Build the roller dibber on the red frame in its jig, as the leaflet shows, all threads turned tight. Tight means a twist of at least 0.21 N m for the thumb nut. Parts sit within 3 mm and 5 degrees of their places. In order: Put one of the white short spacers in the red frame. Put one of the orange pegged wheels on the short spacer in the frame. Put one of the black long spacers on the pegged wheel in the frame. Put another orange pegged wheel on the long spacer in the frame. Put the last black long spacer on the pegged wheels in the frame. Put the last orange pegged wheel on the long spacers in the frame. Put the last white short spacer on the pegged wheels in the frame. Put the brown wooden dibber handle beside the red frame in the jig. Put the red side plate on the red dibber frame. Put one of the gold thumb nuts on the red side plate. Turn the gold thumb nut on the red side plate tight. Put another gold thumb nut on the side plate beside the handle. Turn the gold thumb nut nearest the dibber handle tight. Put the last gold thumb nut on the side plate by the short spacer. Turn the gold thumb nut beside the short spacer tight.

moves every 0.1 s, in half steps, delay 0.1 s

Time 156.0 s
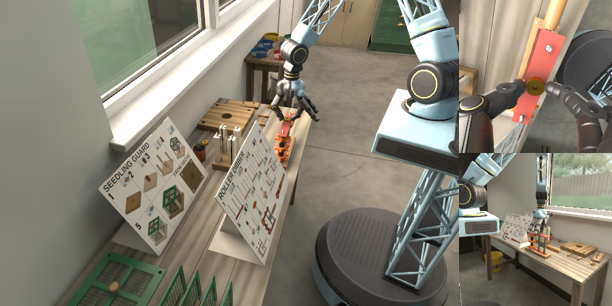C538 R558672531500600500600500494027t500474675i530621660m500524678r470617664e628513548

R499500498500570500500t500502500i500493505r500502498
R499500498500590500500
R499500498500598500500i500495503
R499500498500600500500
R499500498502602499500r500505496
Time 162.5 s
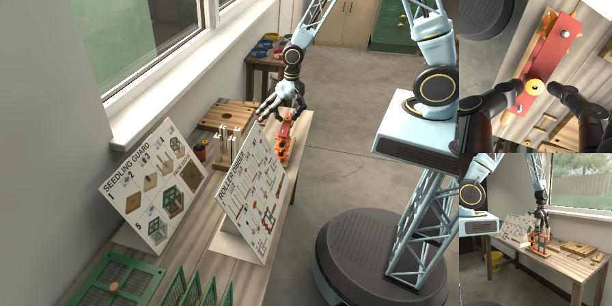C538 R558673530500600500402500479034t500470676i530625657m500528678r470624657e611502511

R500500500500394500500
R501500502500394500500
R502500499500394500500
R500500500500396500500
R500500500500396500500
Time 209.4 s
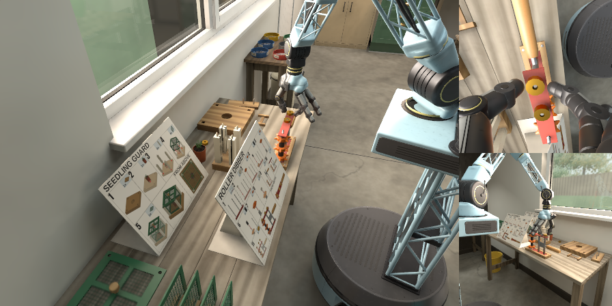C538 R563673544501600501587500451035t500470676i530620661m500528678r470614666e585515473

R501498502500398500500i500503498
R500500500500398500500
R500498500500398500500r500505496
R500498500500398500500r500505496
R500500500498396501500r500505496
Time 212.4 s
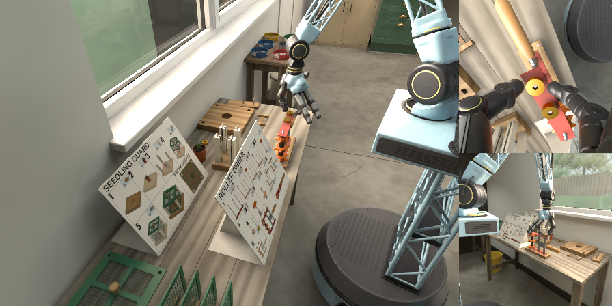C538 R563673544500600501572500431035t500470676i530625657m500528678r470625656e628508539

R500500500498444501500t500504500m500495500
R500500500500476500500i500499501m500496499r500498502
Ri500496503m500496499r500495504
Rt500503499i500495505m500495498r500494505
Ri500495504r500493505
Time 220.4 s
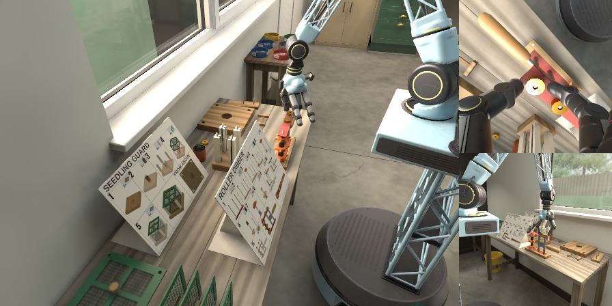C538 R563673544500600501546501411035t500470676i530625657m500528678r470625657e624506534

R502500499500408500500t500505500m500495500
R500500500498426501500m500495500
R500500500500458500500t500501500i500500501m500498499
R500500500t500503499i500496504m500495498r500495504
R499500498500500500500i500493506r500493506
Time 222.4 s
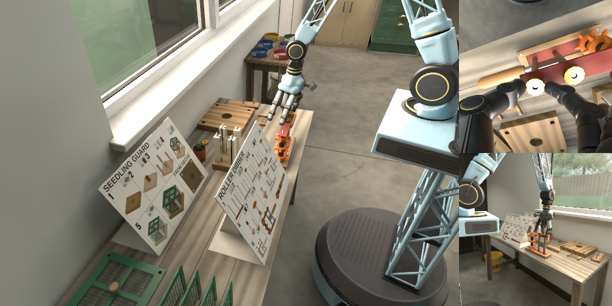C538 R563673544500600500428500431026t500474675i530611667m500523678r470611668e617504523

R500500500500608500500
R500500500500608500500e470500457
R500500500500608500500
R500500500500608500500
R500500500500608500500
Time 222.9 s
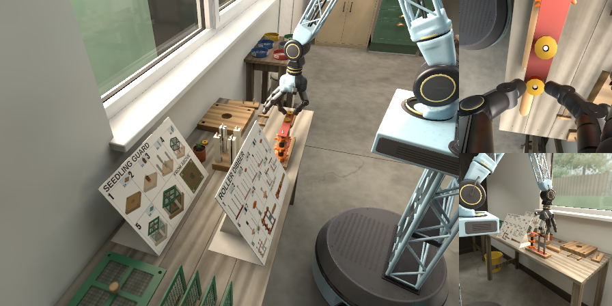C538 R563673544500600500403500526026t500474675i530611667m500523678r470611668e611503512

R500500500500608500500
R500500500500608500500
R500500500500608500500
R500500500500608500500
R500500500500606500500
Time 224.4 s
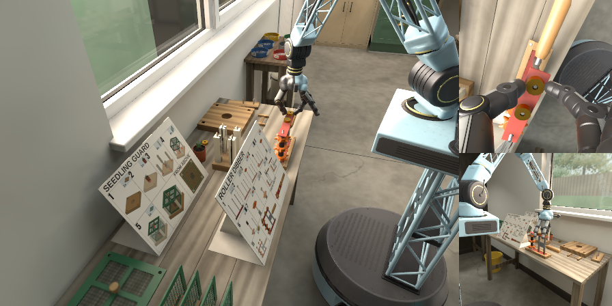C538 R563673544500600500600500499026t500474675i530611667m500523678r470611668e589511479

R500502500502598499500
R500502500500590500500t500501500m500498499
R500502500500580500500t500500499m500501500
R500500500500556500500t500499500
R500500500500524500500t500499500m500501500
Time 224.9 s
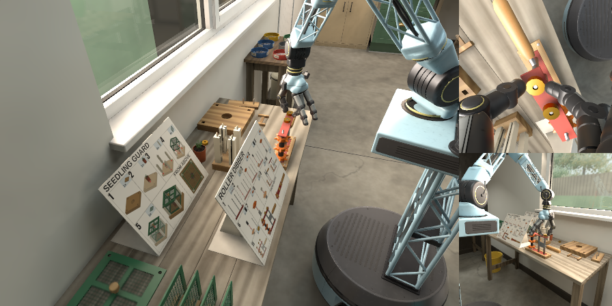C538 R563673544500600501559500419028t500474675i530611667m500524678r470611668e581518468

Rt500499500m500501500
Rt500498500m500502500
Rt500497500m500502500
R500500500500480500500i500502499m500503500r500502499
R500500500500452500500i500508495m500502500r500508494
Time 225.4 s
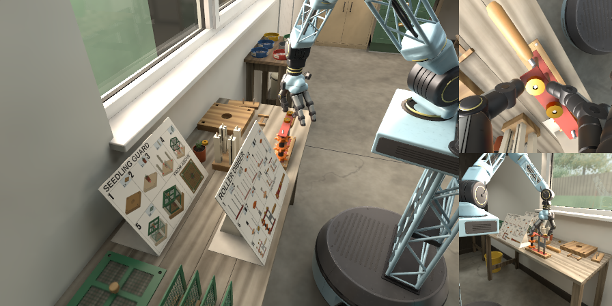C538 R563673544500600501555500417032t500471676i530611667m500526678r470611668e580519467

R500500500500428500500i500510493r500510492
R500498500500412500500i500509493r500509492
R501498502500404500500i500506495r500507494
R501498502500402500500
R500500500500402500500i500502498
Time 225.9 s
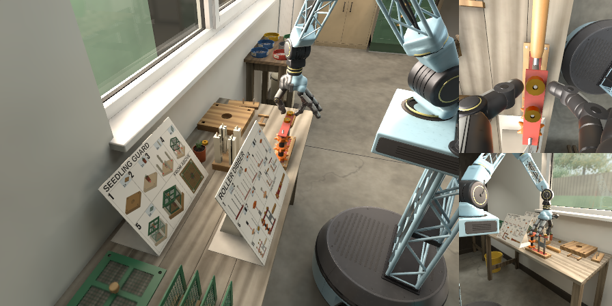C538 R563673544500600500598500478035t500470676i530623658m500528678r470623658e586513476

R500500500500400500500r500501499e527482538
R500498500500400500500
R500500500500398500500i500503497
R500500500500398500500
R500500500500396500500
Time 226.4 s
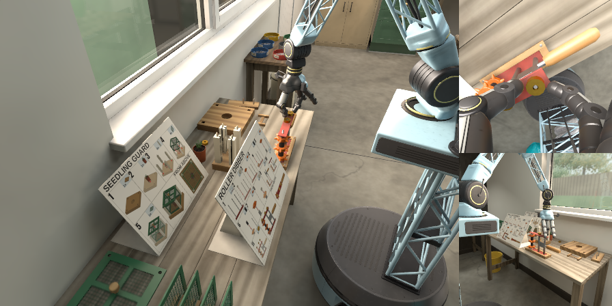C538 R563673544500600501574499567035t500470676i530622659m500528678r470624657e594508487

R500498500500396500500
R500498500498396501500
R500500500498394501500
R500500500500394500500
R500500500500394500500
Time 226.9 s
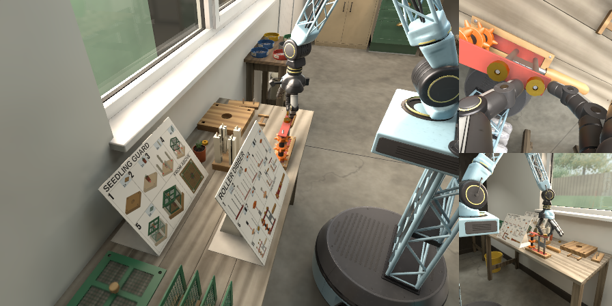C538 R563673544500600500485500599035t500470676i530622659m500528678r470625657e601505499

R500500500500394500500
R501498502500392500500
R500498500500392500500
R500500500500392500500
R500500500500392500500
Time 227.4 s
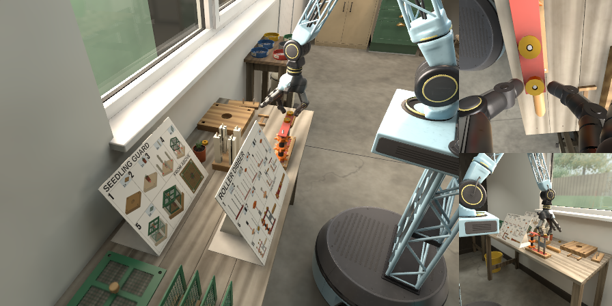C538 R563673544500600501408500539035t500470676i530622659m500528678r470625657e608503509

R500500500499392498500
R502500499499392498500
R500500500498392501500
R500500500498394501500
R503500501500394500500
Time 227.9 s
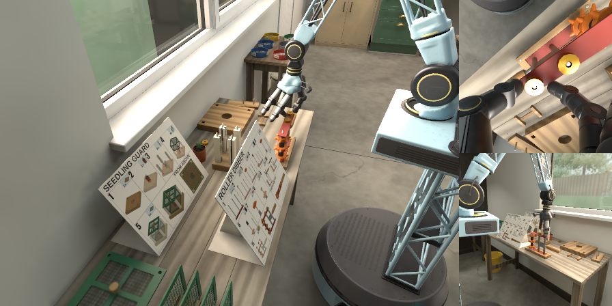C538 R563673544500600500419500442035t500470676i530622659m500528678r470625657e615504519

R500500500500394500500
R500500500500394500500
R500500500500394500500
R500502500500394500500e524508537
R503500501500394500500
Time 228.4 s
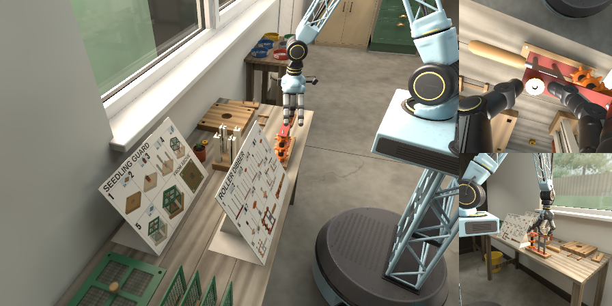C538 R563673544500600501505501400035t500470676i530622659m500528678r470625657e621505530

R502500499498396501500
R500500500498400501500t500502500i500502498m500497500
R501500502500410500500t500504500m500494500
R500500500500426500500t500504500
R499500498500458500500t500501500m500498499
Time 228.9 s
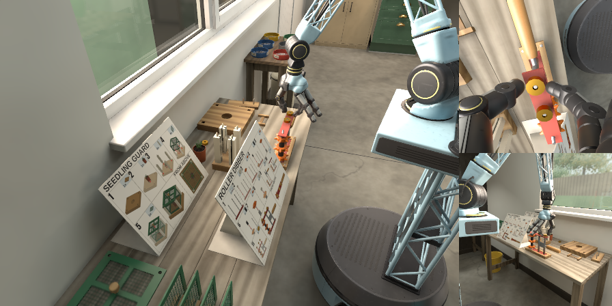C538 R563673544500600500583500443029t500472676i530621660m500525678r470625657e628508541

Rt500503499i500501499m500495498r500496504
R500500500500500500500i500499501r500494505
Ri500498502r500493506
R501500502500508500500i500498502r500493505
R500500500500536500500i500498502r500493505
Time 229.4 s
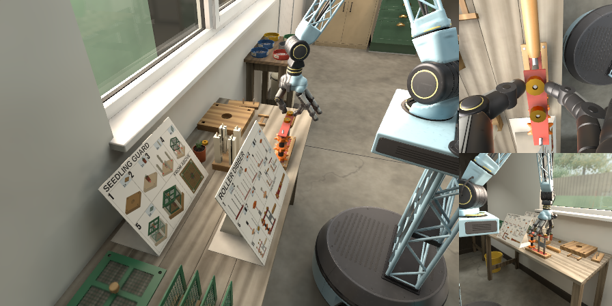C538 R563673544500600500588500453027t500473675i530619662m500523678r470618662e630510543

R500500500500566500500r500494504
R499500498500588500500i500499501r500496503
R499500498500600500500
R500500500500604500500
R500500500500606500500
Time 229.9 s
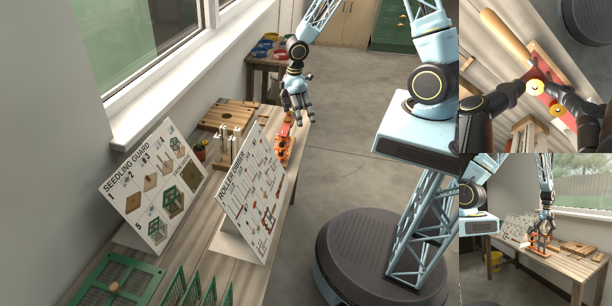C538 R563673544500600500536500407026t500474675i530617664m500523677r470611667e625507536

R500500500500608500500
R500500500500608500500
R500500500500606500500e468492454
R500500500500606500500
R498500501499608498500
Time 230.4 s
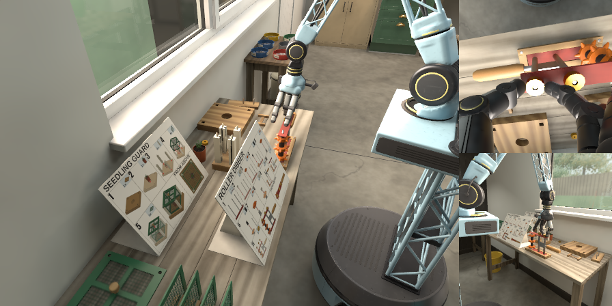C538 R563674544500600500440500420026t500473675i530617664m500523678r470611668e618504525

R500500500499608498500
R500500500500608500500
R500500500502610499500
R500500500500604500500t500501500m500498500
R500500500500592500500t500501500m500500501
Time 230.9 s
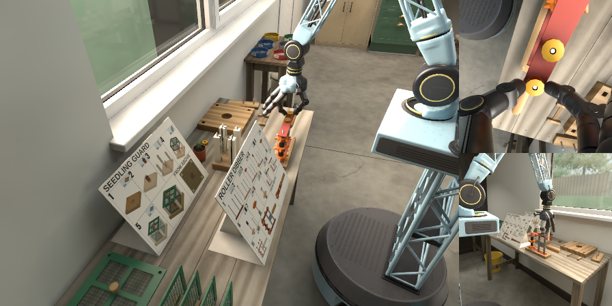C538 R563674544500600500400500509027t500473675i530617664m500523678r470611668e611503514

R501500502500566500500t500499500m500501500
R500500500500530500500
Rt500498500m500501499
R500500500t500498500m500502500
hold
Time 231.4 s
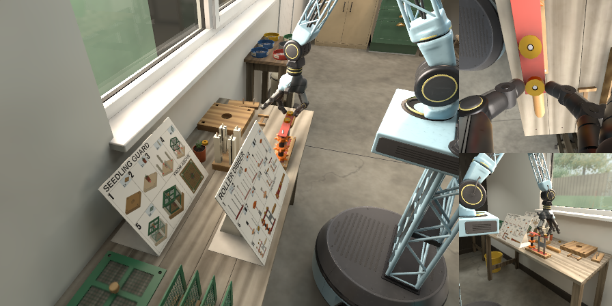C538 R563674544500600500412500547030t500472676i530617664m500525678r470611668e608504510

Ri500502499m500502500r500503498
Ri500505496m500502500r500508494
R500500500500484500500i500506495m500502500r500510492
R500498500500458500500i500506495r500509493
R500496500500432500500r500506495
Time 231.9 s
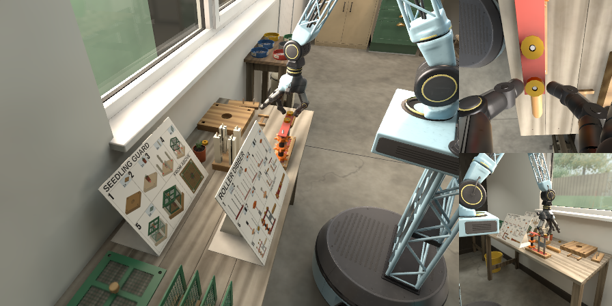C538 R563674544500600500408500539034t500470676i530622660m500527678r470619661e608504510

R500498500500414500500i500502498r500504497
R500500500500406500500t500499500
R501500502500404500500i500501499
R503500501500412500500i500503497
R502500499500422500500
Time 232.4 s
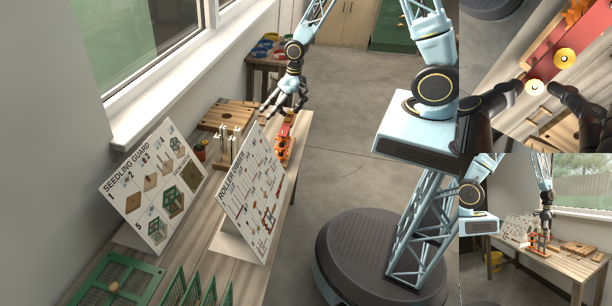C538 R563673544500600500409500459035t500470676i530622659m500528678r470625657e613503518

R499502498500444500500
R500502500
R500504500500496500500t500503500i500502498m500497500
Rt500504500m500496500
Rt500504500m500496500
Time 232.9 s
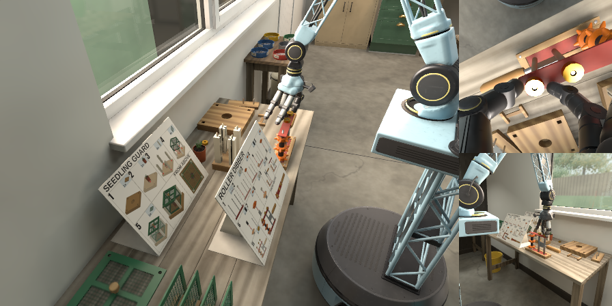C538 R563674544500600500427500432032t500471676i530622660m500526678r470625657e616504522

Rt500504500m500496500
Rt500499500m500496500
Rt500506498i500502498m500490497r500499501
Rt500517494i500499501m500476490r500496504
Rt500527489i500495504m500464481r500492507
R500498500500514500500t500526489i500493506m500464481r500491507
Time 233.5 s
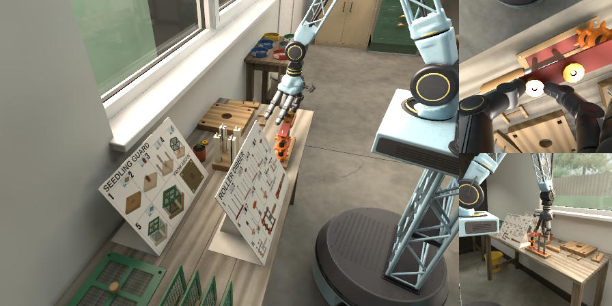C538 R563674544500600500427500432024t500474675i530620661m500521677r470622659e615504522

R500498500500538500500t500527489i500492506m500463481r500492506
R500498500500556500500i500493505r500492506
R500498500500562500500i500495503m500462481r500492505
R500498500501562502500r500492505
R500500500501562502500
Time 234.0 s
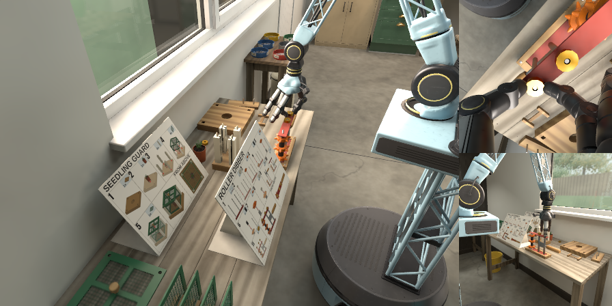C538 R563674544501600500406501466022t500476675i530605672m500521677r470608670e613504518

R500500500498564501500i500504497r500494504
R500498500498564501500
R500498500500562500500
R500498500502562499500t500525489m500463481r500499500
R498498501500550500500r500501499
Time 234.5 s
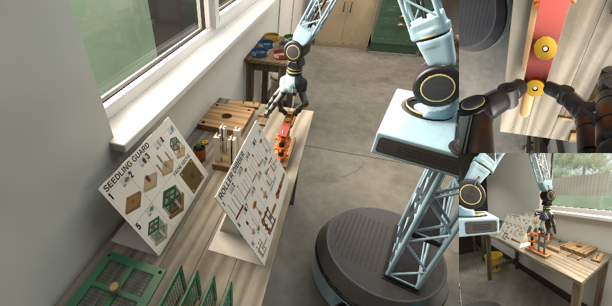C538 R563674544500600500403500523022t500476675i530602674m500521677r470601674e610504513

R500498500500526500500
Ri500506496r500498501
hold
hold
R500498500500518500500
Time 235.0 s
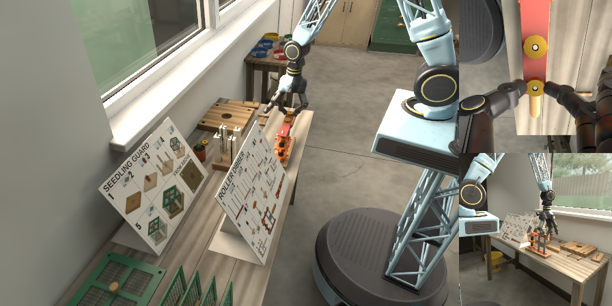C538 R563674544500600500408500538023t500476675i530603673m500521677r470600674e609504511

R500498500500532500500
R500500500500526500500
hold
hold
R502498503500496500500t500519493i500504498m500471487r500499500
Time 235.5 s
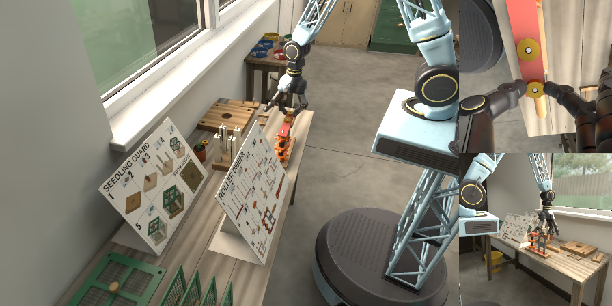C538 R563674544500600500414500551022t500476675i530603673m500521677r470600675e608504510

R502498503500490500500t500507498i500501499m500489497
Rt500499500i500499500m500500501r500501500
Rm500501500
Rt500500499
Rt500500499i500501500m500500499
Rt500498499i500504498m500503499r500502498
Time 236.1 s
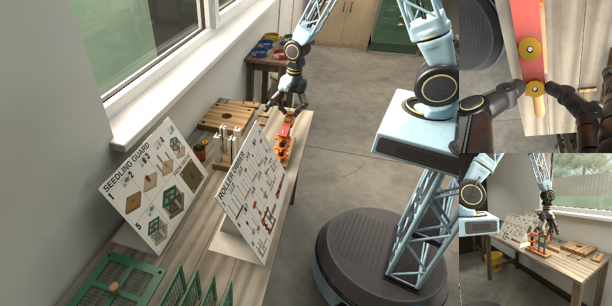C538 R563674544500600500412500548027t500473675i530603673m500523678r470600675e608504510

R500500500t500496500m500504499
Rm500504500
Ri500504497r500506497
R500498500t500498501i500508495m500503501r500513492
R500494500i500514490r500516489
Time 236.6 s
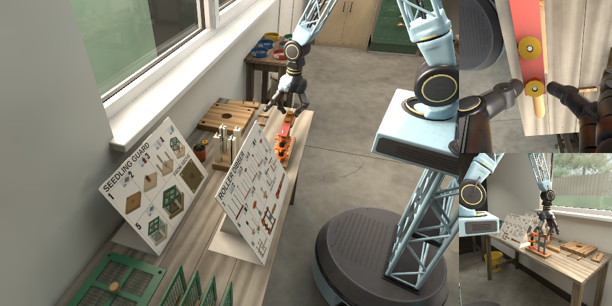C538 R563674544500600500412500548035t500470675i530604673m500528677r470603672e608504510

R500476500t500498501i500512491r500513490
R498460501i500507495m500501500r500510492
R488458503502510499500i500510492m500501500r500507495e514484470
R471468507502526499500i500510491e494494468
R441486512503550501500i500508493
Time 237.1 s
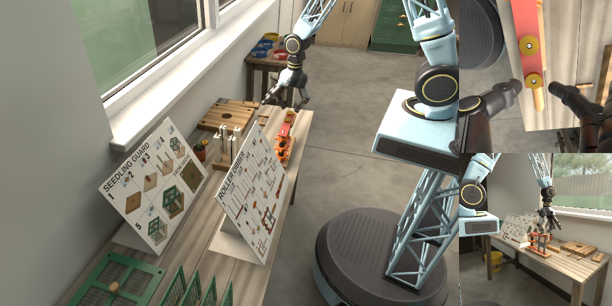C538 R562667545499600501413499550039t500468676i530616664m500530678r470623658e612501506

R419500519507570503500r500501499
R404512521509582503500i500503497
R398518518508586505500i500504496
R395522518507586507500i500505496
R393528519508588509500i500503497
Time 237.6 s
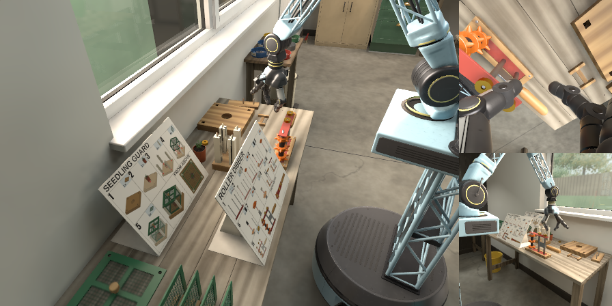C538 R540667549500600506461494592040t500468676i530620661m500530678r470623659e596508497

R394532516509588511500i500503497
R392534513510586512500
R393536511509584513500
R394538509509582513500
R394542506507578515500
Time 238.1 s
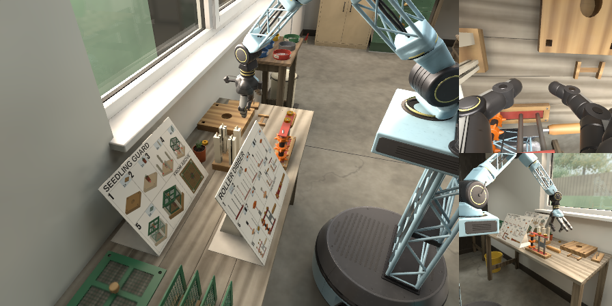C538 R515674552499599513533488594040t500468676i530624657m500530678r470623659e572527483

R395544503508576516500
R397546499508572516500
R395550491506568517500
R399554484506560517500
R408556476506550513500
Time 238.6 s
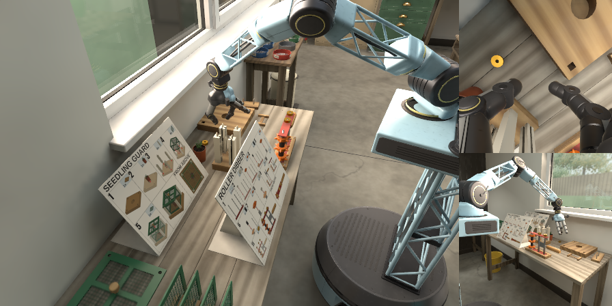C538 R483687552498598521590493542040t500468676i530624657m500530678r470623658e554555470

R424550470505536511500
R443542470503520508500
R465534479500508504500
R487534494
R498528504
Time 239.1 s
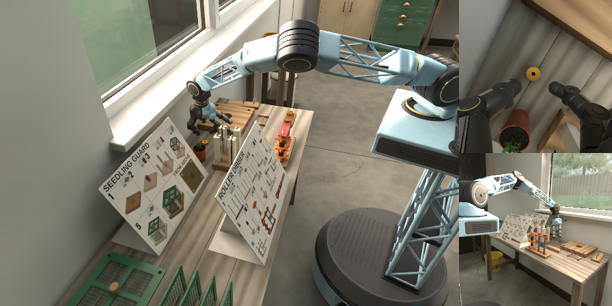C538 R465699545498597525599499514040t500467676i530624657m500530678r470623658e546576465

hold
hold
hold
hold
R500524507
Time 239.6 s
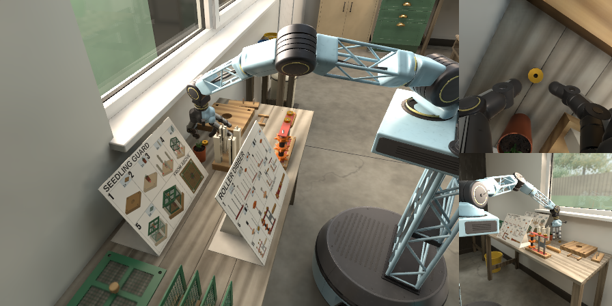C538 R465703545497597524599499514040t500467676i530624657m500530678r470623658e545578466

R500546512e491536508
R501554513
R499542510501500502500t500502500m500498500
R500524507t500506500m500495500
R499512503
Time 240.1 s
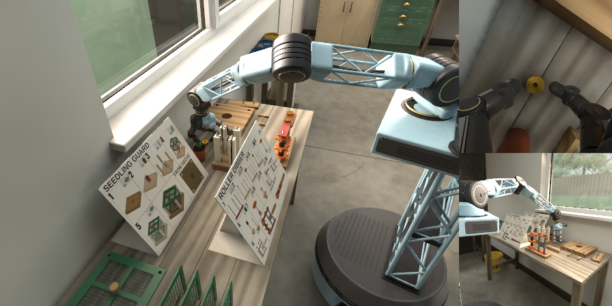C538 R464712548497597525599499514039t500468676i530624657m500530678r470623658e543586468

Rt500506500m500495500
R502500499t500502499m500498499
Rt500506498i500497503m500492498r500499500
Rt500509497i500493506m500487496r500495504
Rt500506498i500493506m500491497r500492507
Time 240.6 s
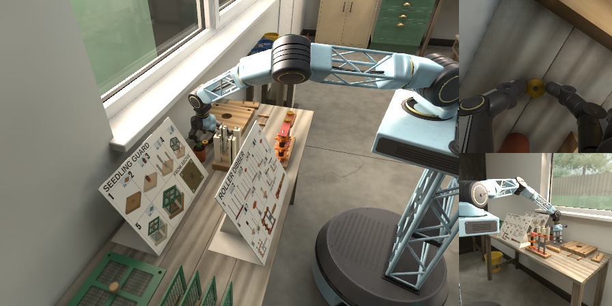C538 R464714548497597525599500514027t500474675i530624657m500524677r470622659e543586468

R500498500t500506499i500492506r500493505
R500494500i500492506m500491497r500495504
R501482497t500506498i500492506r500495503
R502468496t500507498i500492505m500490497r500494504
R508456495i500492505r500495503
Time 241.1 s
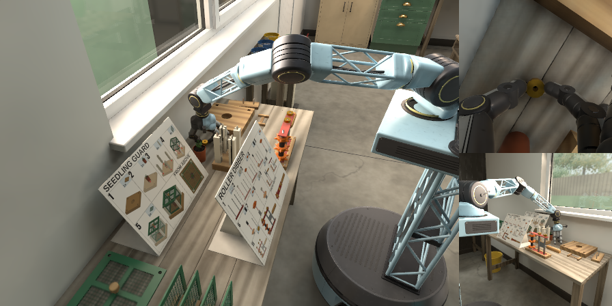C538 R464712548497597525599500514025t500475676i530612667m500523677r470610668e543585468

R516446495t500507498i500493504m500489497r500495503
R523428492t500508498i500493504m500488497r500496502
R534414490499496498500t500509497i500494503m500486496r500496502
R548406486497482495500t500510497i500495502m500485495r500496502
R557408482495466489500t500509497i500496502m500486495r500496502
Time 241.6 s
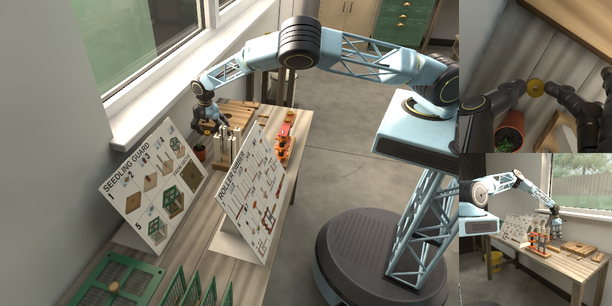C538 R469696546496597524599500515024t500475676i530601674m500523678r470603673e548570463

R565418480493450485500t500508498i500496502m500488496r500496502
R569428475490440485500t500507498m500490497
R574434474490432485500t500506498r500497501
R575438473489426486500m500491497e563402528
R576444470490422488500t500505498m500492497r500498501
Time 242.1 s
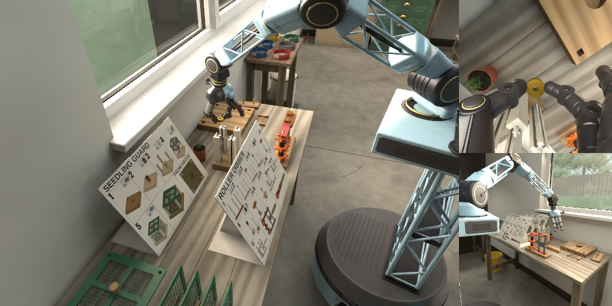C538 R485677541496598518585493553024t500475676i530596676m500523678r470598675e562541466

R578450469488418489500r500498501
R579452471486414490500
R577456472487414491500t500507498m500490497r500499500
R577460472487414494500t500509497m500487495
R578464469486414497500m500486495
